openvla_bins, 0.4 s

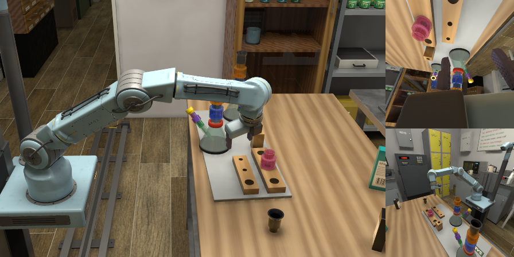R 173 26 1299, 2 63 78, -90 35 -26, 63. Base. Camera 869, 2 -87 -50

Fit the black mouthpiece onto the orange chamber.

146 173 108 84 111 97 224 128 128 128
